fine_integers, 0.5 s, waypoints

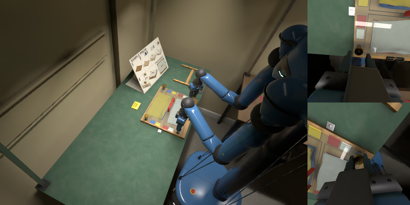R 432 -278 45, 1 -1 -100, -68 -74 0, 28. L 384 63 80, -2 0 -100, 4 -100 0, 43. Base. Camera 265 770 1069, 28 -59 -75, -85 -52 9
43205,-27767,4477,29228,-11391,170,2785,38413,6299,8018,-31393,-564,267,4336,0,0,0

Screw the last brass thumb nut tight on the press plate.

43220,-27793,4436,23792,-20517,174,2243,38411,6300,8045,-31400,-595,262,4336,-21,12,0
